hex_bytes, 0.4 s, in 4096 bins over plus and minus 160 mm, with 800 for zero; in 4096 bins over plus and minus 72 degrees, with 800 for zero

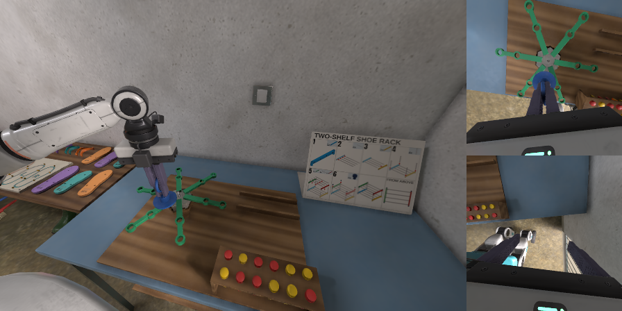R 393 234 -16, 0 100 0, 90 0 -44, 128. L -213 346 331, 0 100 -1, 100 0 9, 7. Base. Camera 554, 0 55 84, 100 0 0

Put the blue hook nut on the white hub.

8008008008008008000009728B27FC8038062B9FFF800800800
